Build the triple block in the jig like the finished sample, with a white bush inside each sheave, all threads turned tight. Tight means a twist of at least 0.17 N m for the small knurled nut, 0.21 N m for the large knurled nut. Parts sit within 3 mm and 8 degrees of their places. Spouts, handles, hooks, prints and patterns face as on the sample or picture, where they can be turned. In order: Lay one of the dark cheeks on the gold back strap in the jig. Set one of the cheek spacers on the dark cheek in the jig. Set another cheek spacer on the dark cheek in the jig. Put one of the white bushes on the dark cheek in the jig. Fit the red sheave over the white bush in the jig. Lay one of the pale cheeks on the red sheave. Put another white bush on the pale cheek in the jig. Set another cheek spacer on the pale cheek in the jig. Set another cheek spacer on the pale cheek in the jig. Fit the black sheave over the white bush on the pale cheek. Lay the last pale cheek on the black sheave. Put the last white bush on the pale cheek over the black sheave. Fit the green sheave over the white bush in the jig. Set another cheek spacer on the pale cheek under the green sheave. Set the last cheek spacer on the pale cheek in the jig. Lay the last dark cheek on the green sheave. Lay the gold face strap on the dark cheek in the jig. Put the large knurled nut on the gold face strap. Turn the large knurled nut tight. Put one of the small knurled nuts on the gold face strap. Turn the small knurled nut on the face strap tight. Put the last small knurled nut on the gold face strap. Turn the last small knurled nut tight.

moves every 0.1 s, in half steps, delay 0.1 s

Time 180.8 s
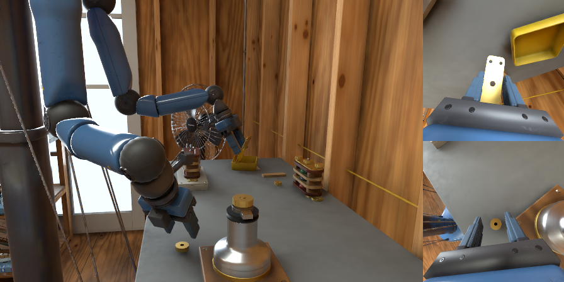C510 R484575407522582553592500462050e415518432 L527562537544588483555489583042e422516540

L471490494468450521500
L471490494466450522500
L472490493466452522500
L472490493470452524500
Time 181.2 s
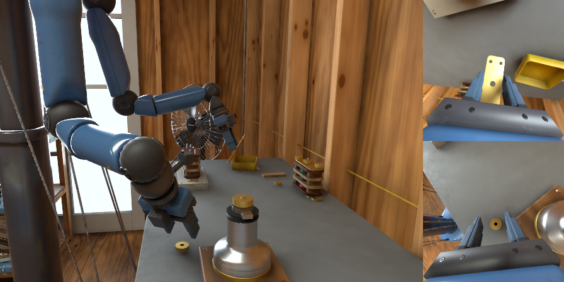C510 R484575407522582553592500462050e415518432 L520560536537590476519518596042e420516540

L471488494472452525500
L471488494470452527500
L473488494470452527500
L473488494471452528500
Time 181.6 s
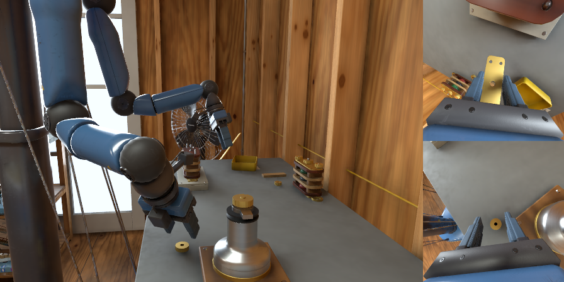C510 R484575407522582553592500462050e415518432 L513557534529590466472542587042e418517541

L472486495474452531500
L473486494475452533500
L475486496475452533500
L473486497477452534500
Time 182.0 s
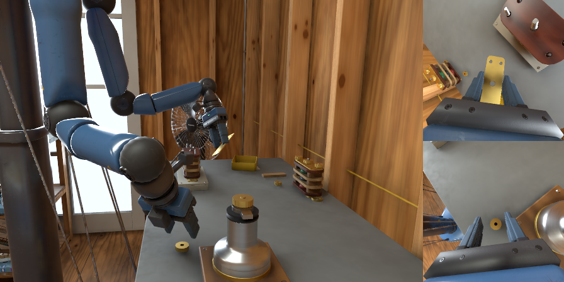C510 R484575407522582553592500462050e415518432 L508555533522588459438545564042e418517541

L470486497478454536500
L469484498478454536500
L467484499481454536500
L467486499482456537500
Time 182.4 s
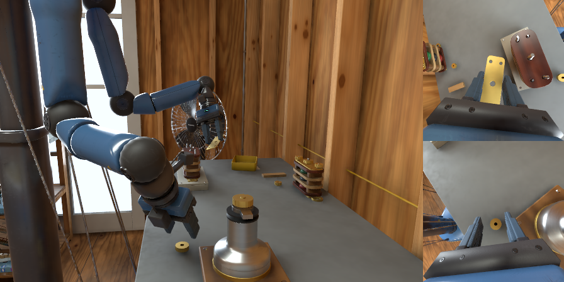C510 R484575407522582553592500462050e415518432 L501551532515586451410532529042e417517542

L467486499484458536500
L466486501487462533500
L469488501490470528500
L474490501492478521500
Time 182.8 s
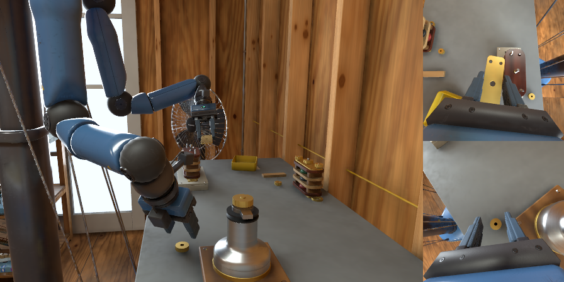C510 R484575407522582553592500462050e415518432 L494549533509583445400508497042e414517542

L479492500495488512500
L483496499498494504500
L489498499
L497498500500500500500
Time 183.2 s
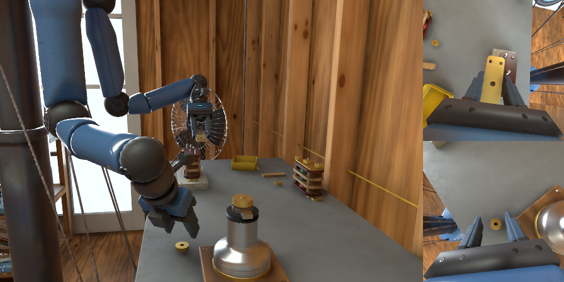C510 R484575407522582553592500462050e415518432 L490547532507582443401500488042e412517541

L500498500
hold
hold
L496500496
L491500490
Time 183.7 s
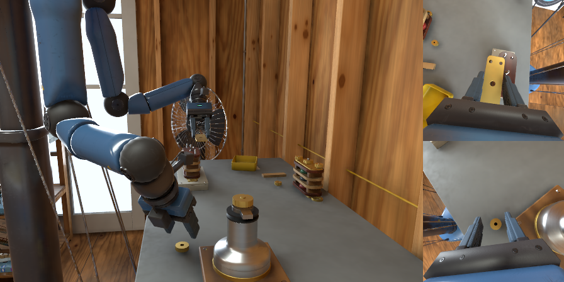C510 R484575407522582553592500462050e415518432 L489547532507582443401500488042e411517541

L483498478
L475500469
L471502464
L471506464
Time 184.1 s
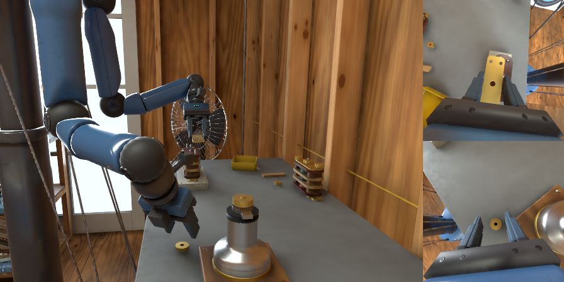C510 R484575407522582553592500462050e415518432 L485548527507582443401500488042e405518539

L479514473
L488518487
L496520496
L500518500
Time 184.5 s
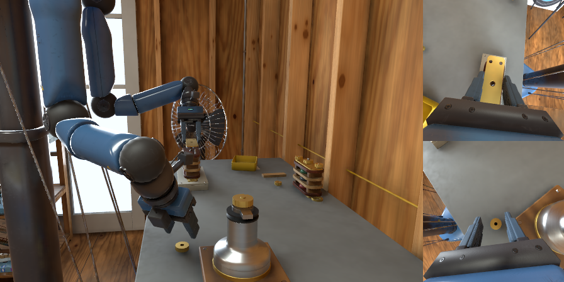C510 R484575407522582553592500462050e415518432 L481550522507582443401500488042e401518538

L500516500
L500516500
L500514500
L500510500
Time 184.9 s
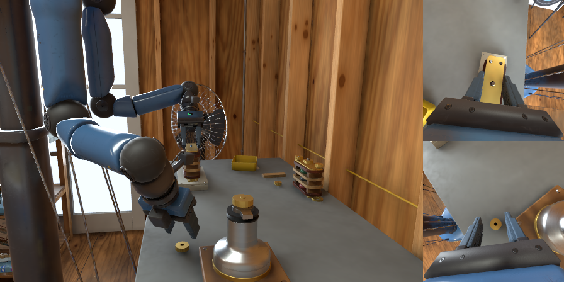C510 R484575407522582553592500462050e415518432 L481555522507582443401500488042e400518538

L500506500
hold
hold
hold
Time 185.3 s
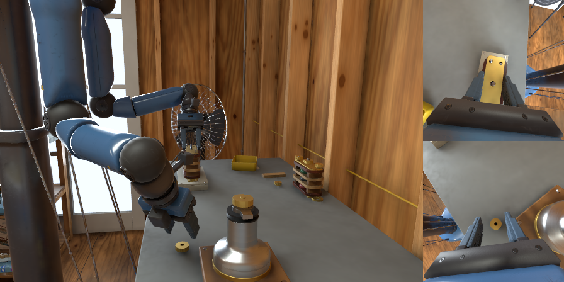C510 R484575407522582553592500462050e415518432 L481556522507582443401500488042e400518538

L500500500500500500510
L500500500500500500508
hold
hold
hold
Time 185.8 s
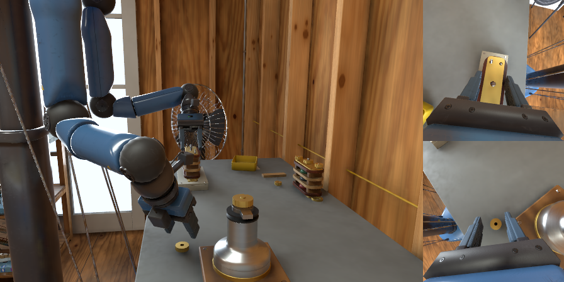C510 R484575407522582553592500462050e415518432 L481556522507582443401500488050e400518538

hold
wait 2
L499490501
L499478501500500500495
L501462504
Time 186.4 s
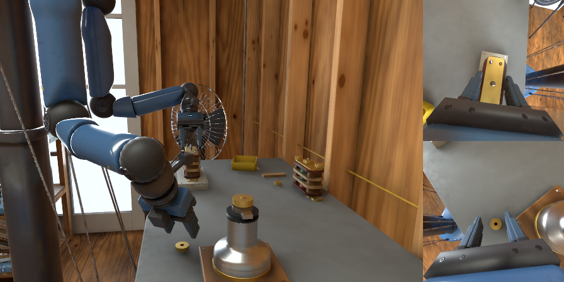C510 R484575407522582553592500462050e415518432 L481555522507582443401500488050e400518538

L505452514500498500500
L514460549500488500500
L523478584500478500500
L530496607499468501500
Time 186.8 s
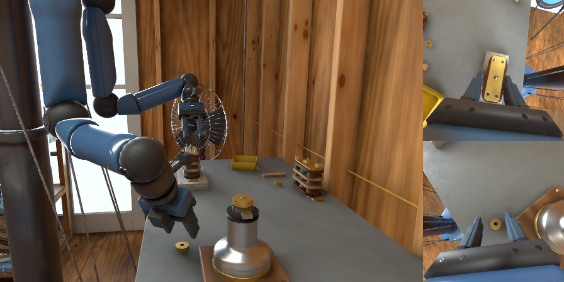C510 R484575407522582553592500462050e415518432 L483546530511582444402501482045e403518538

L537508617500464500500
L534514614501464501500
L529514602501468501500
L525512585501476499500
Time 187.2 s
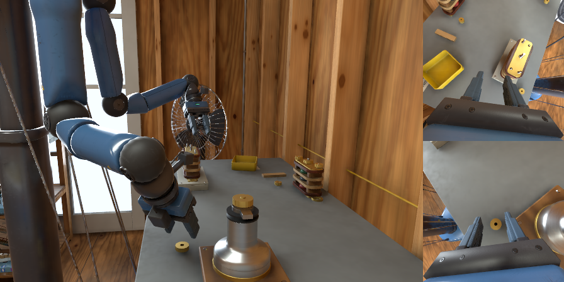C510 R484575407522582553592500462050e415518432 L491548557526582448411499455045e411517544

L519510566501484499500
L512506543
L507502526501496501500
L502502511
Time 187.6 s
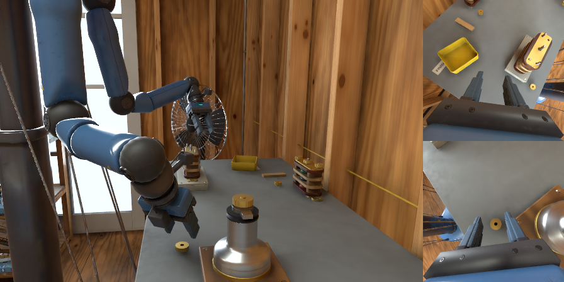C510 R484575407522582553592500462050e415518432 L494549567530582450414500448045e414517548

hold
hold
hold
R501506499
R501514499
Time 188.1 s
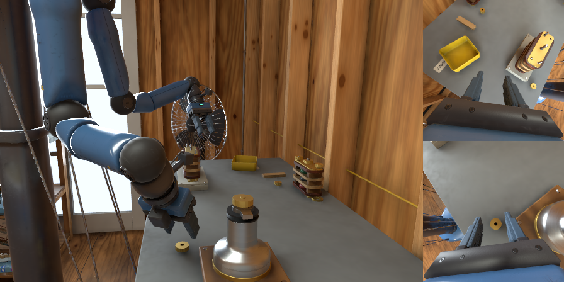C510 R484575407522582553592500462050e415518432 L494550568530582451415500448045e415516548

R501526499
R501534499
R500530500
R500520500
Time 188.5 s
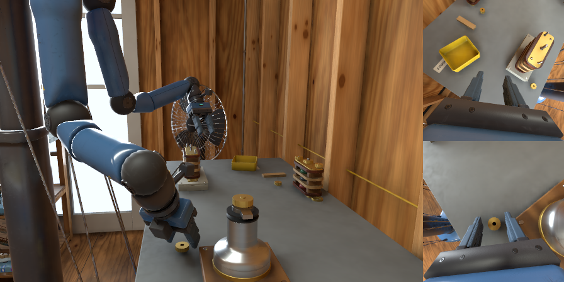C510 R484581407522582553592500462050e416518431 L494550568530582451415500448045e415516548

hold
hold
R499500501499500501469
hold
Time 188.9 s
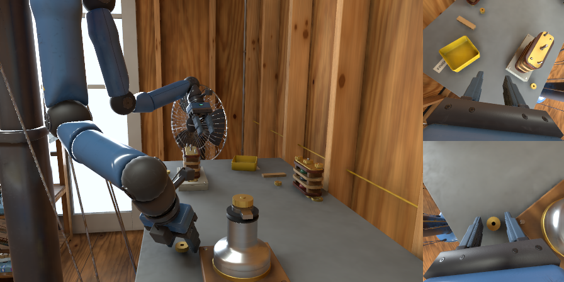C510 R484583407522582553592500462050e416518431 L494550568530582451415500448045e415516548

hold
hold
hold
hold
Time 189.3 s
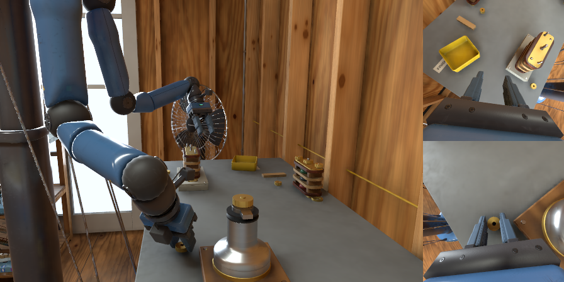C510 R484583407521582553592500462029e416518431 L494550568530582451415500448045e415516548

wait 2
R500492500
R501482501
R505470512
R508460525501496499500
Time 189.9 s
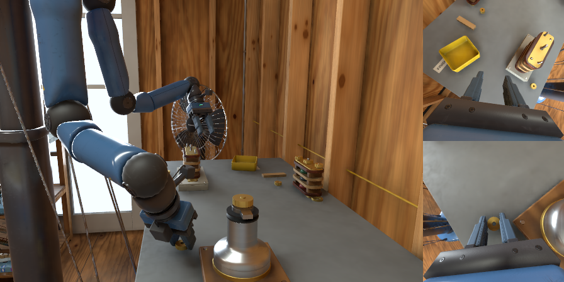C510 R484581407521582553592500462029e416518431 L494550568530582451415500448045e415516548

R516458548501492499500
R523460571500488500500
R527462588500484500500
R529464600501482499500
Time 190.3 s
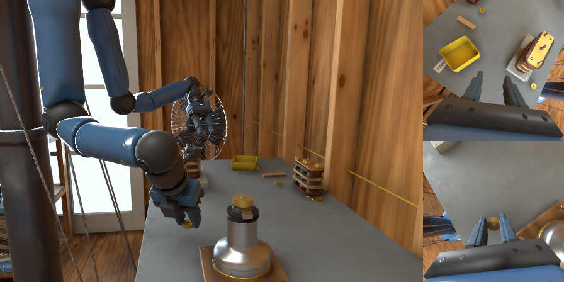C510 R488573417519582554594500467029e413518434 L494550568530582451415500448045e415516548

R528466607503480500500
R527468609503478500500
R522468609501476499500
R515468610501474499500
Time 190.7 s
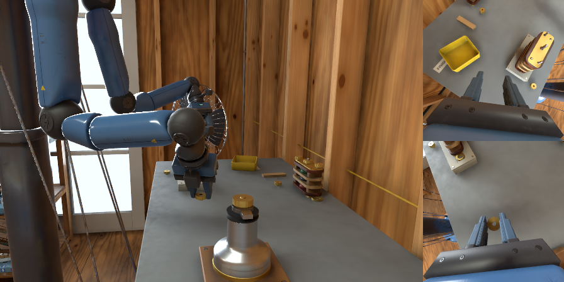C510 R494564444508582556599500484029e413518432 L494550568530582451415500448045e415516548

R510466611501472499500
R503468612503472500500
R497468612503474500500
R492468611500474500500
